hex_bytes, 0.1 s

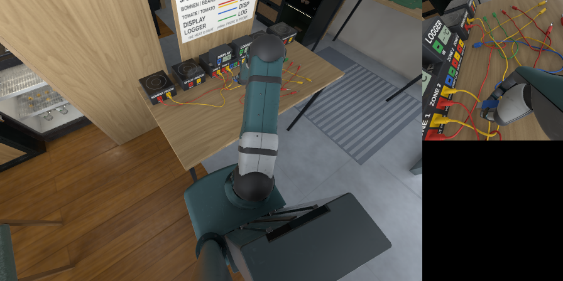R 153 700 807, -54 58 61, 84 45 32, 5, tips 15 32 125, 16 60 126, 6 45 63. Base. Head -22 62. Camera 1579, 0 88 47, 100 0 0

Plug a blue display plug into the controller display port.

800800800800800800FFF800800800800800800800800800784802768800800
